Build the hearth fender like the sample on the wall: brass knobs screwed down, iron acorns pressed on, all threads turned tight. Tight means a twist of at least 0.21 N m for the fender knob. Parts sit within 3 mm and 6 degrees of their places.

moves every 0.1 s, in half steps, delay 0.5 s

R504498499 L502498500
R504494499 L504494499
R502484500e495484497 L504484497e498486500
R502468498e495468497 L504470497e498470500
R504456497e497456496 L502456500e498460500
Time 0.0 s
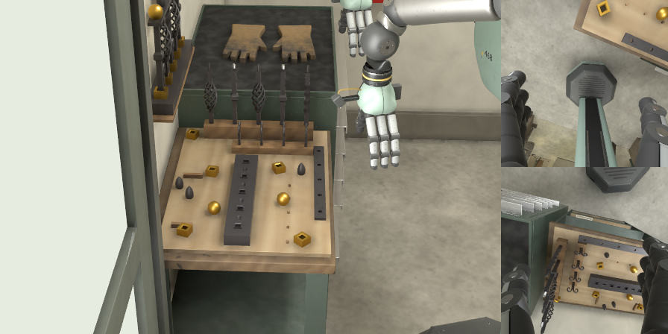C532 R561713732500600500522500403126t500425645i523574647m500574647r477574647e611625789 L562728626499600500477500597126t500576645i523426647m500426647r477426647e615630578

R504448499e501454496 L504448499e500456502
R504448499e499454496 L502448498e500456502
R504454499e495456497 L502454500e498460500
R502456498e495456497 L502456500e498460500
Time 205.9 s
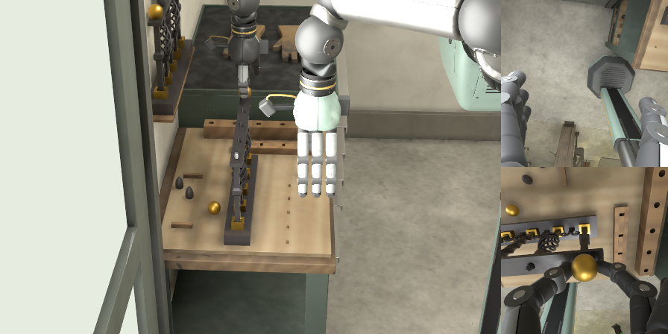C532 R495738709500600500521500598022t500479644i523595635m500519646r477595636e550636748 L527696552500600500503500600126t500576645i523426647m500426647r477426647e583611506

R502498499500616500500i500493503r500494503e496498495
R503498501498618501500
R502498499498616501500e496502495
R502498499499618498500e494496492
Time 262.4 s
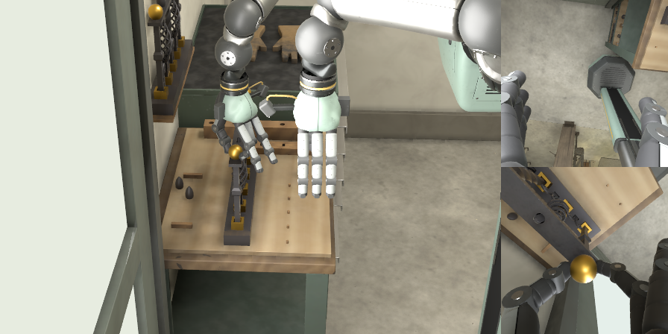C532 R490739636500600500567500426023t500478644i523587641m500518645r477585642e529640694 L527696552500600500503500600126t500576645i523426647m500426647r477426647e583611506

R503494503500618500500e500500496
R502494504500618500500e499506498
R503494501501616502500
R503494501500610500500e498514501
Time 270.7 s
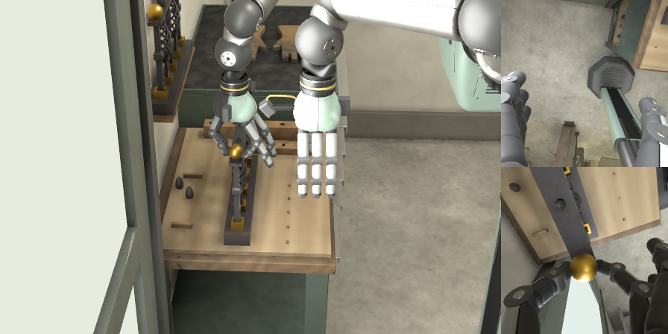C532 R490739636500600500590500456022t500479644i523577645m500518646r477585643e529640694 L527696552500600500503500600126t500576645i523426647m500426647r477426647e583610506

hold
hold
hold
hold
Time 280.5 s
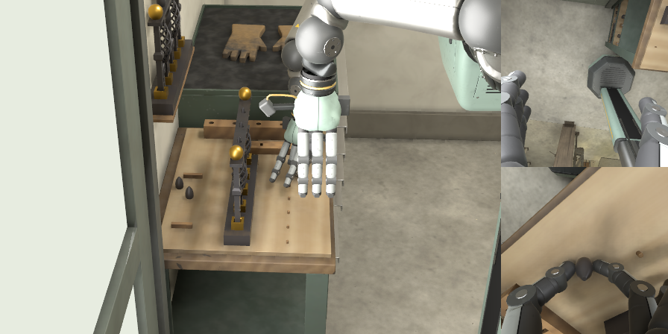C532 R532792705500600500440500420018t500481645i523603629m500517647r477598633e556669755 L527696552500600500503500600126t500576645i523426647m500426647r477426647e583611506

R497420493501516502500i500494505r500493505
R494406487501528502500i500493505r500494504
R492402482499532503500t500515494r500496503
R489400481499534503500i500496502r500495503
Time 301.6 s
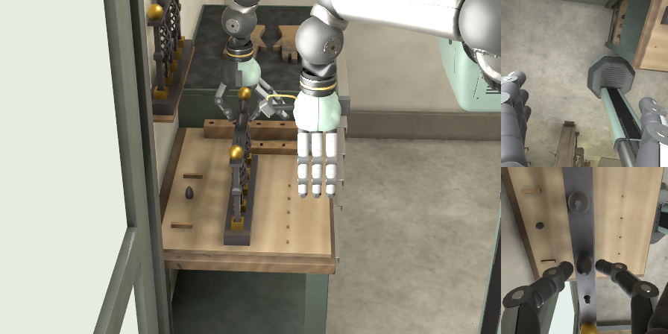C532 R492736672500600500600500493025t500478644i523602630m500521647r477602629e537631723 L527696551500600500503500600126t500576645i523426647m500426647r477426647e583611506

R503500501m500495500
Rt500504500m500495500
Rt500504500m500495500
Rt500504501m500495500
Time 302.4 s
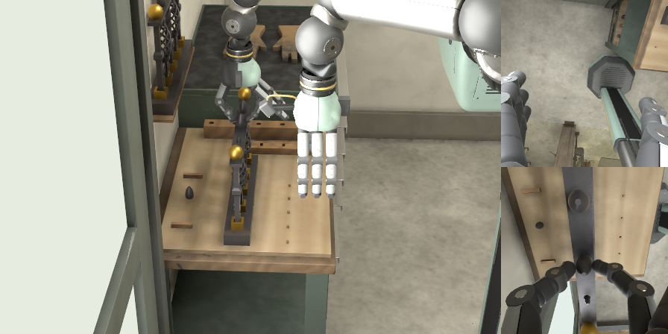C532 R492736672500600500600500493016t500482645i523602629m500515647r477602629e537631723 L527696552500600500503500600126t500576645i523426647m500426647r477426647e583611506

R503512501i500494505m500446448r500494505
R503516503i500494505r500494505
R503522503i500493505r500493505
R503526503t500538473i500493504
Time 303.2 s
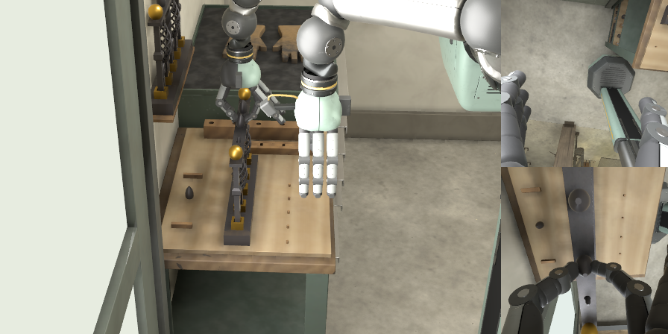C532 R492737672500600500600500493009t500486642i523592638m500513645r477592638e536632723 L527696552500600500503500600126t500576645i523426647m500426647r477426647e583611506

Ri500496502r500495503
hold
R504528505e496508495
R504518505i500498500m500445449
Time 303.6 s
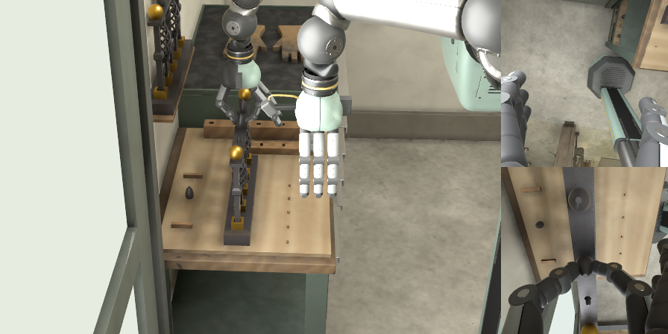C532 R492737672500600500600500493009t500486642i523586641m500514645r477587641e536632723 L527696552500600500503500600126t500576645i523426647m500426647r477426647e582611506

R506508504
R506502504i500498501
R504496505
R504494505
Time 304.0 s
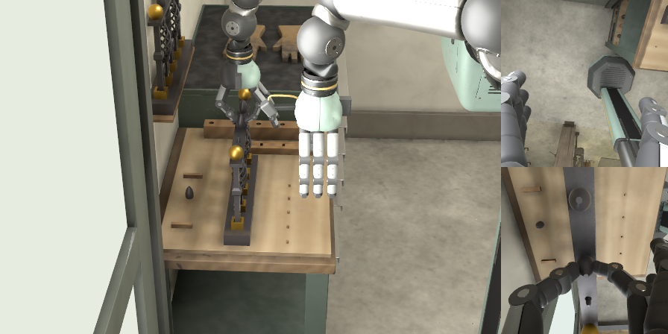C532 R492737672500600500600500493009t500487642i523581644m500514644r477582644e536633723 L527696552500600500503500600126t500576645i523426647m500426647r477426647e582611506

hold
hold
hold
R503498503t500530481m500453465
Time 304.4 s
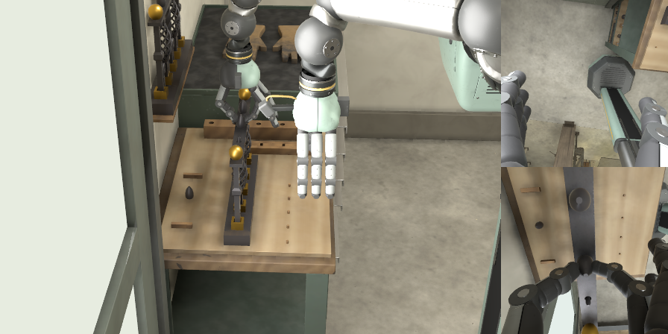C532 R492737672501600500600499493009t500487642i523579645m500514645r477582644e536631723 L526696552500600500503500600126t500576645i523426647m500426647r477426647e582610506

Rt500511495m500481492
Rt500499500m500499500
Rm500501500
hold
R503498501t500501499
R503488503t500498500m500502500
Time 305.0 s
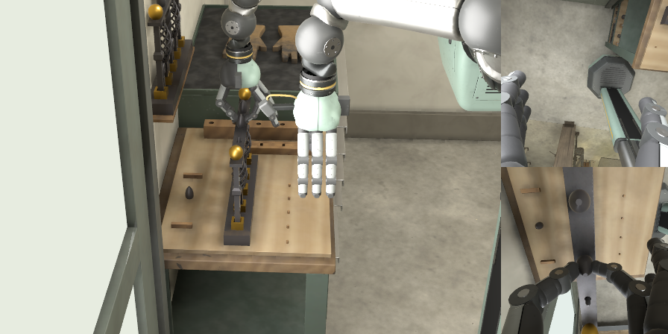C532 R492737672501600500600499493009t500486642i523578645m500514645r477582644e537631723 L527696552500600500503500600126t500576645i523426647m500426647r477426647e583611506

R503478503t500492500i500508496m500508500r500507496
R500474511499498503500t500486502i500514492m500513501r500512493
R495478519499494503500t500487502i500518488m500512501r500515490
R492484526498492501500i500513491r500513491
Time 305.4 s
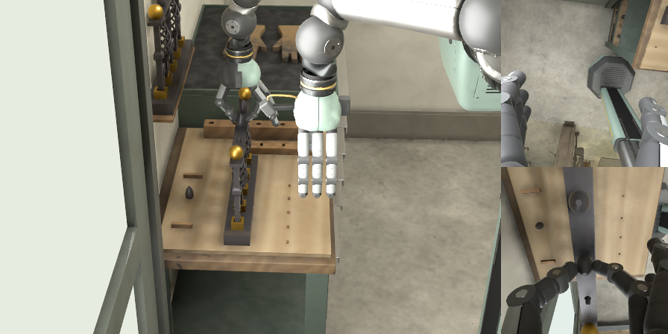C532 R492737673500600500600500493014t500484643i523578645m500516645r477582644e537631723 L527696552500600500503500600126t500576645i523426647m500426647r477426647e583610506

R488488532498492501500i500510492r500508493
R487490534496492502500t500497500i500506495
R488490532496490502500i500505497m500501500r500504496
R489492531497490503500
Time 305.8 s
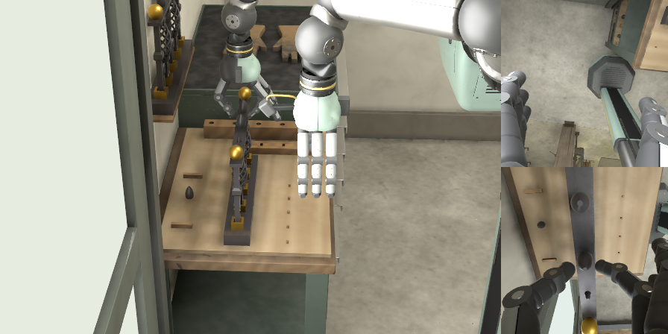C532 R492733673500600500600500494027t500477643i523585642m500522646r477588641e538629724 L527696552500600500503500600126t500576645i523426647m500426647r477426647e583610506

R488492533497490503500i500502499
R485494546497486503500r500501499
R479496557495484504500
R476500565496482506500
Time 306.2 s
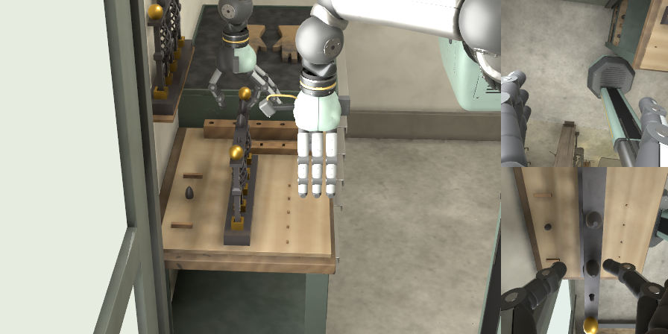C532 R489730680499600498600501501043t500469645i523600631m500530646r477600631e540627729 L526696552500600500503500600126t500576645i523426647m500426647r477426647e583611506

R478508569496480506500e515518535
R479516568495478509500
R483524566495480509500e517532538
R488532562495482509500e517540538
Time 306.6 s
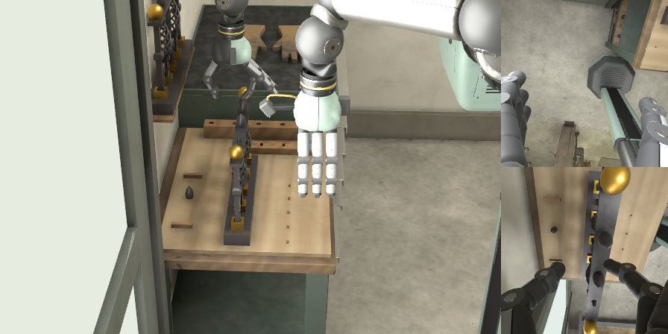C532 R485729688497600495599503510045t500468645i523603629m500530646r477602629e543627735 L527696552500600500503500600126t500576645i523426647m500426647r477426647e583611506

R492542556495484509500
R495552548495488509500
R496560541495490509500
R495564528497492508500e506550519
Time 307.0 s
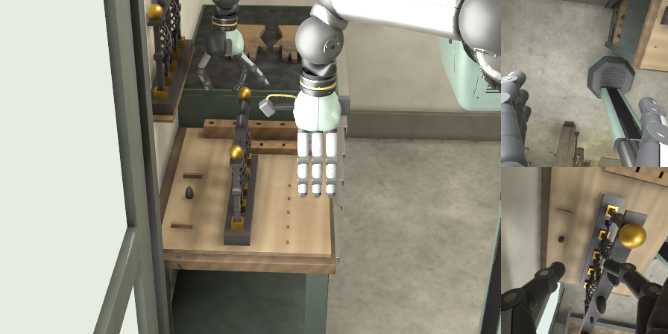C532 R480732703493599491596509525045t500468645i523603629m500530646r477602629e548632743 L527696552500600500503500600126t500576645i523426647m500426647r477426647e583611506

R492566521498492510500e500554511
R485566511500492509500
R478566499501492506500
R473562479505488507500
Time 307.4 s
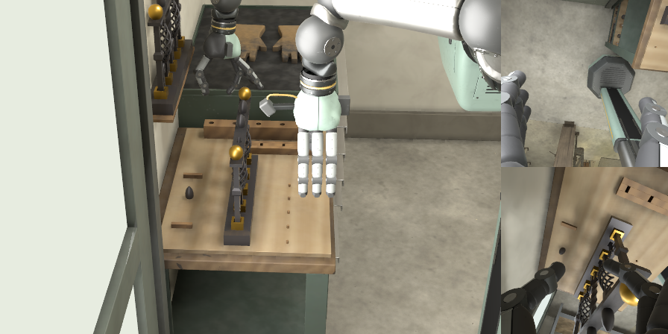C532 R478740714489599487593515534045t500468645i523603629m500530646r477602629e550638749 L527696552500600500503500600126t500576645i523426647m500426647r477426647e583611506

R471554463510484507500
R471550443516478506500
R474550426523474507500
R480548408527472508500
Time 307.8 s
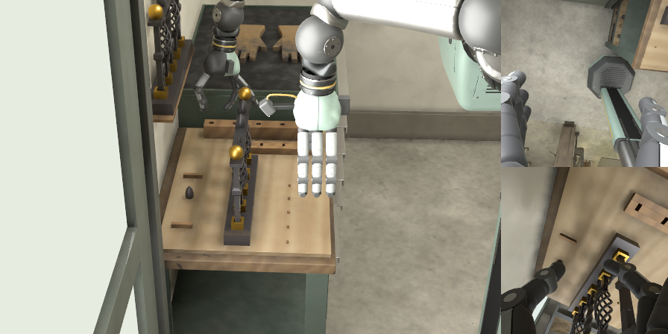C532 R475757719484598485589521541045t500468645i523602629m500530646r477602629e549650750 L527696552500600500503500600126t500576645i523426647m500426647r477426647e583611506

R484544402527472506500
R483540405528472503500e458548379
R481538408528474499500
R483532420523480497500
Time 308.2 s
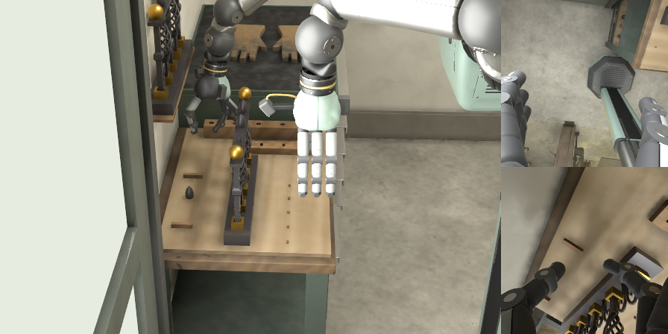C532 R468769710482598491581520555045t500468645i523602629m500530646r477602629e539656736 L527696552500600500503500600126t500576645i523426647m500426647r477426647e583611506

R482520444514486498500e494546396
R492510473506492499500e499534444
Re500516480
hold
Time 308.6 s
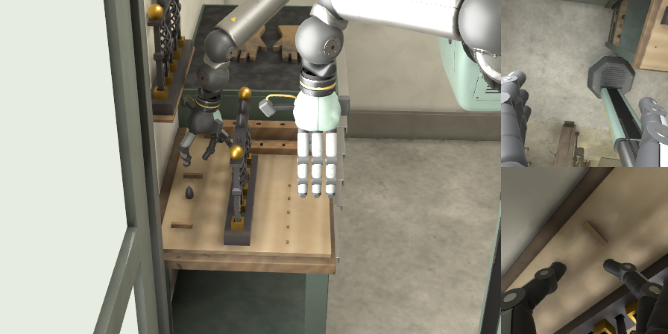C532 R464778692479598505569511572045t500468645i523602629m500530646r477602629e532662718 L527696552500600500503500600126t500576645i523426647m500426647r477426647e583611506

hold
hold
hold
R504512498t500503500m500497500
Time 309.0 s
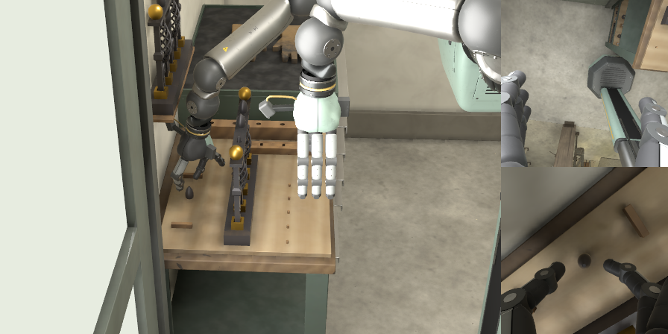C532 R460783679481597514560500580045t500468645i523602629m500530646r477602629e530671697 L526696551500600500503500600126t500576645i523426647m500426647r477426647e583611506

R505524498500502500500t500504500m500493499r500500501
R506532499t500520495i500498502m500471490r500498502
R503528503t500502500i500500499m500499500r500500501
R504522500t500499501m500506502
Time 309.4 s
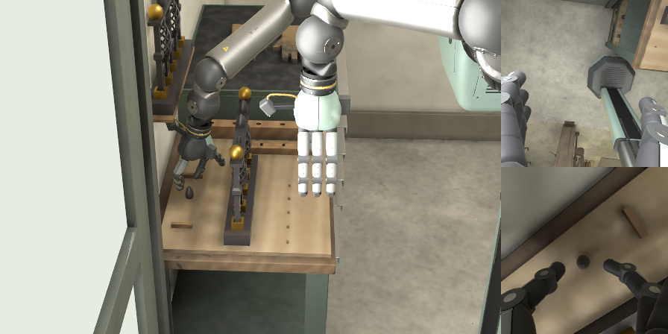C532 R460783679481597514560500580045t500468645i523602629m500530646r477602629e530671697 L527696552500600500503500600126t500576645i523426647m500426647r477426647e583611506

R503512501i500502498m500513505r500501499
Ri500502498m500506502
R503500503
R503498503
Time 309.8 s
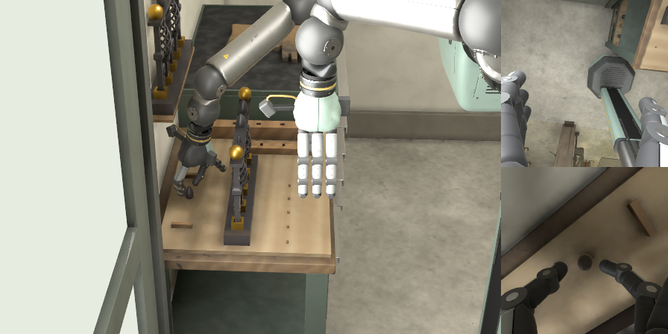C532 R461788678481597514560500580028t500474644i523602630m500520644r477602629e531675694 L527696551500600500503500600126t500576645i523426647m500426647r477426647e583611506

hold
hold
Ri500503498
hold
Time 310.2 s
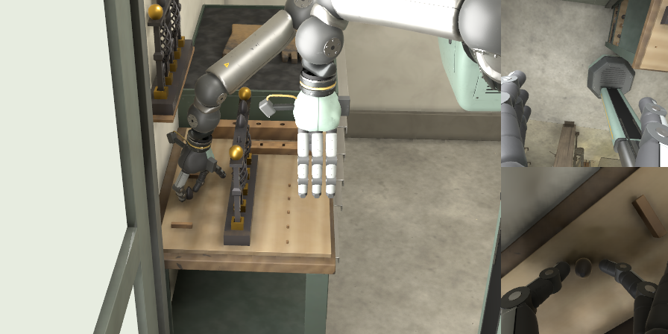C532 R461792678481597514560500580034t500473645i523600632m500526647r477602629e532678692 L527696552500600500503500600126t500576645i523426647m500426647r477426647e583611506

R504496505i500504496
hold
Ri500502498
hold
hold
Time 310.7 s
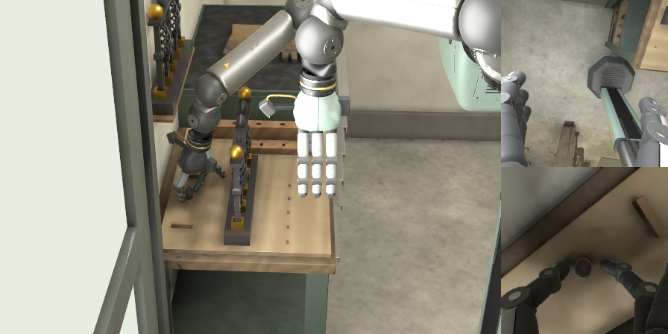C532 R461792678481597514560500580035t500473645i523600632m500526647r477602629e532678692 L527696552500600500503500600126t500576645i523426647m500426647r477426647e583611506

R504500500t500504500m500496500
R504504498502498499500t500505500m500494500
R504502498t500505500
Rt500505500m500494500
Rt500505500m500494500
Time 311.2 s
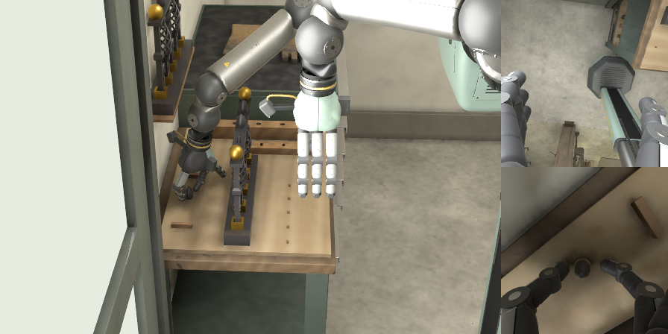C532 R461791679481597514560500580035t500473645i523603629m500526647r477602629e532678693 L527696552500600500503500600126t500576645i523426647m500426647r477426647e583611506

Rt500505500m500494500
Rt500505500m500494500
Rt500505500m500494500
Rt500503499m500495498
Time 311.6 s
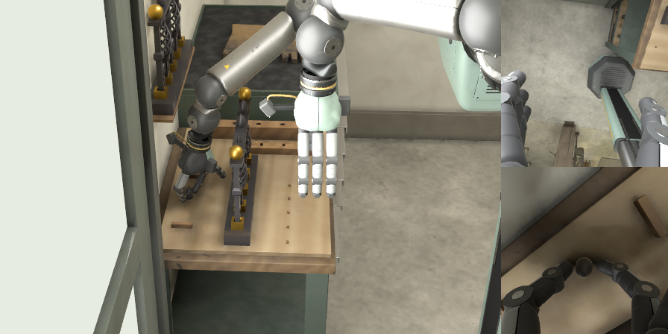C532 R461792678481597515559499580026t500477645i523603629m500521647r477602629e532678691 L527696552500600500503500600126t500576645i523426647m500426647r477426647e583611506

R504496505501502502500t500508496i500496504m500487494r500496503
R505472502499504503500t500514494i500494505m500479490r500494505
R505442496497512508500i500494505r500494505
R504422485495536519500t500511496i500494505m500483493r500494505
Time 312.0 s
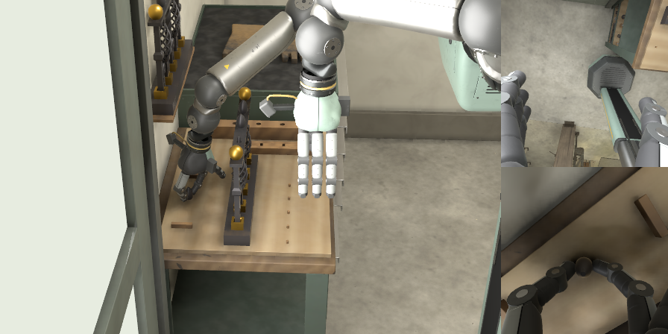C532 R461792678481597515559499580017t500481645i523603629m500516647r477602629e532678691 L527696552500600500503500600126t500576645i523426647m500426647r477426647e583610506

R508416473491556530500t500506498i500494505m500490496r500494505
R506408465489560535500t500507498i500493505m500489496r500493505
R506404463493550534500t500509497i500494504m500486495r500493504
R510404463500528526500t500511496m500484493r500493504
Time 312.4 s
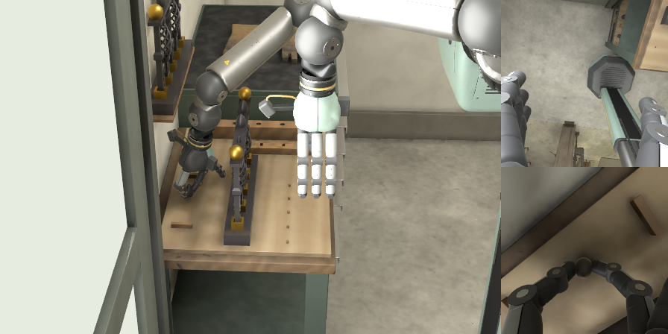C532 R461786677479597515563502578014t500482644i523597633m500514646r477598633e530673696 L526696552500600500503500600126t500576645i523426647m500426647r477426647e583611506

R515412469511506515500t500512495i500495503m500481492r500493504
R516424476519490503500t500514494i500495503m500479490r500493504
R514436481522482495500t500515494i500495503m500477489r500493504
R512446484521478489500e498452451
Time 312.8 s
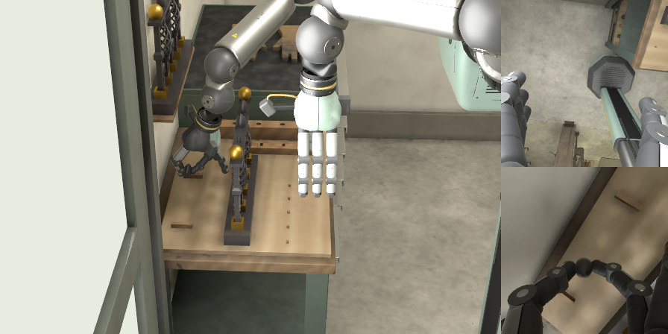C532 R461770671465591520584521550015t500482645i523591639m500514646r477591638e530666703 L527696552500600500503500600126t500576645i523426647m500426647r477426647e583611506

R513452485520476485500i500498501r500497501e499448448
R515452485518478481500e503450446
R520454485515484480500e506456449
R526458484507496482500t500510496i500498501m500484493r500499500e508462457
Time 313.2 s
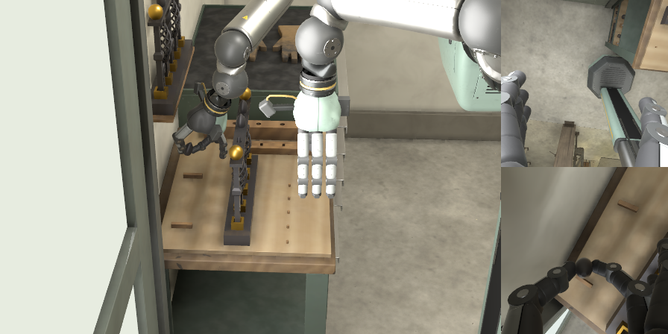C532 R463750664457586529582523553014t500483644i523585642m500514646r477582644e528654699 L527696552500600500503500600126t500576645i523426647m500426647r477426647e583611506

R529460485500508485500t500505498m500490496e509464466
R535466489493522488500e510464472
R541472489487534490500t500506498e510466478
R545480489484542494500i500499500e509470485
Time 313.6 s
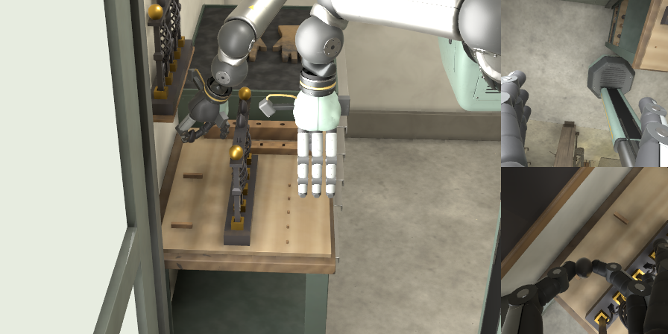C532 R466740660464587534574505567014t500483644i523583643m500514646r477578645e529643689 L527696552500600500503500600126t500576645i523426647m500426647r477426647e583611506

R548486490484546494500t500508497m500487495e508474494
R559488490482556495500t500507498i500499500m500488496e507474497
R563490490482566495500t500509497i500497501m500486494e507474501
R560498491487562495500t500511496m500484493e501494506
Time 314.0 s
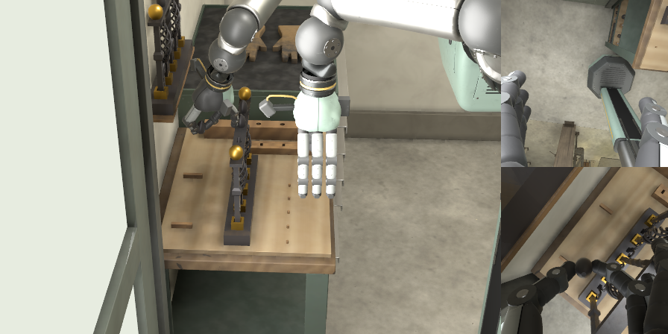C532 R472734657475591534581500559015t500482644i523582644m500515646r477577645e531636684 L527696552500600500503500600126t500576645i523426647m500426647r477426647e583610506

R548508494491550495500t500512496m500482492e498504505
R527508497494528496500t500514495m500480491
R509502500499510498500t500515494m500477489
Rt500512495m500481491
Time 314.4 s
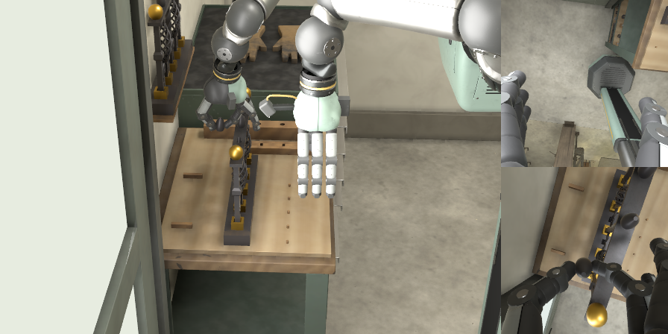C532 R483731653491595529597502524015t500482645i523580644m500514647r477577645e532629683 L527696552500600500503500600126t500576645i523426647m500426647r477426647e583611506

Rt500507497m500488495
R504498505t500506498m500490496
R506510508499500498500
R506520513501500497500
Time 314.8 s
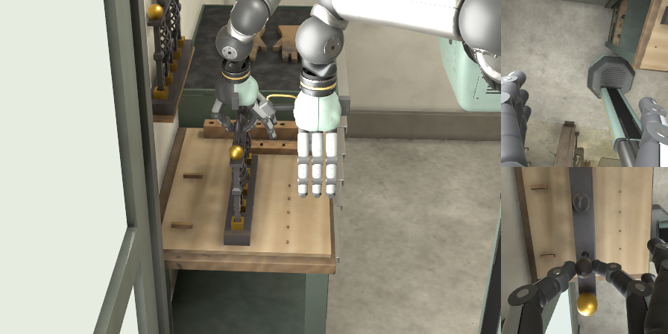C532 R491732652502597524600500494014t500483644i523578645m500514646r477577645e533627685 L527696552500600500503500600126t500576645i523426647m500426647r477426647e583610506

R503522512
R502518505
R503516503
R503516503
